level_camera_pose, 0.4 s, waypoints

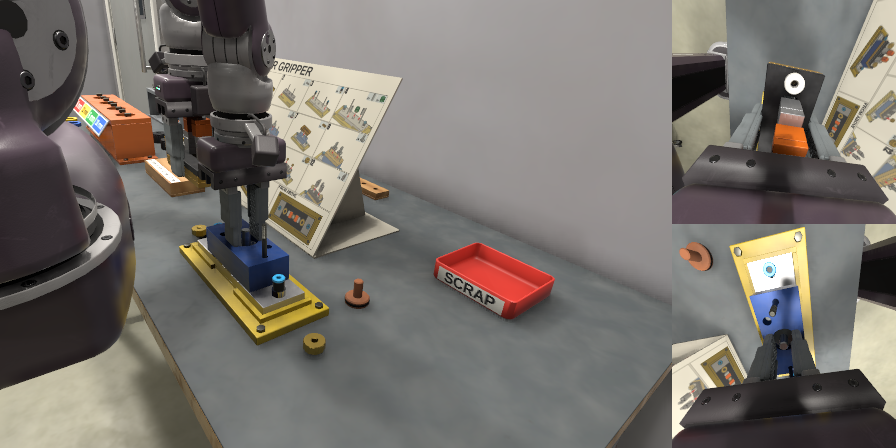R -104 241 483, 0 100 1, -79 0 -61, 24. L -190 185 587, -1 100 0, 79 0 62, 56. Base. Camera 317, 3 42 91, 100 -6 0
R474560371500600501421500439024 L453546397499600500579500562056 B500500500

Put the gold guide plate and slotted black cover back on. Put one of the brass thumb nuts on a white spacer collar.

R475551370500600501421500439024 L453546397499600500579500562046
